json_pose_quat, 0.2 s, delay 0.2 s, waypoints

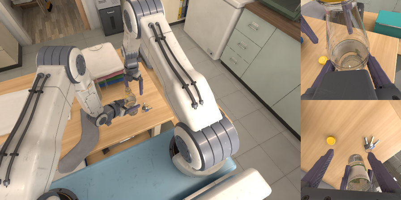R 735 -166 971, -12 5 -99, -79 -61 7, 80. L 670 -133 954, 36 -74 -57, -89 -45 2, 59. Camera 224 -30 1661, 50 -23 -83, -42 -91 0
{"right": {"position": [0.735, -0.166, 0.971], "rotation": [0.003, 0.895, -0.441, -0.067], "gripper": 0.080}, "left": {"position": [0.670, -0.133, 0.954], "rotation": [0.250, 0.755, -0.461, 0.392], "gripper": 0.059}}

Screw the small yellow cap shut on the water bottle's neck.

{"right": {"position": [0.775, -0.125, 0.927], "rotation": [0.001, 0.993, -0.121, -0.007]}, "left": {"position": [0.667, -0.134, 0.935], "rotation": [0.248, 0.753, -0.469, 0.390], "gripper": 0.056}}
